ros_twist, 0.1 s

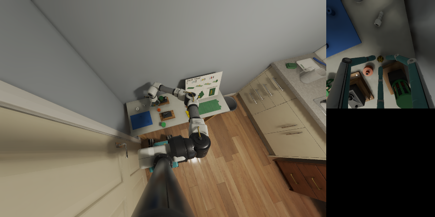R 542 -7 48, 0 0 -100, 69 -72 0, 37, tips 0 -25 200, 22 13 200, -21 12 199. Camera 33 -16 1211, 35 -6 -93, -19 -98 0

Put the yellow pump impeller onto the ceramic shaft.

twist: {linear: {x: -0.001, y: -0.002, z: -0.021}, angular: {x: 0.00, y: 0.00, z: 0.00}}
gripper: {position: 0.036}
thumb: {thumb_x: 0.000, thumb_y: 0.000, thumb_z: 0.000}
index: {index_x: 0.000, index_y: 0.000, index_z: 0.000}
middle: {middle_x: 0.000, middle_y: 0.000, middle_z: 0.000}
